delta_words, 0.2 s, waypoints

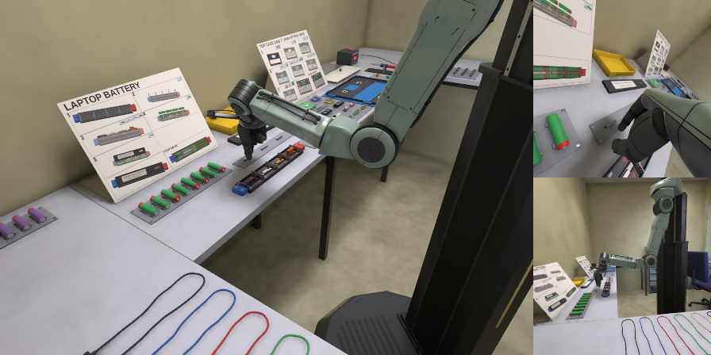R -62 520 976, 0 100 3, 14 -3 99, 7, tips 19 37 148, 21 75 150, 8 52 90, -14 49 79. Base. Camera 1334, -1 54 84, 100 2 0

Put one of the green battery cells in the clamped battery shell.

R left 36 near 19 tipnear 1 cw 15 close 1t500500500i500500500m500500500r500500500 B500500500
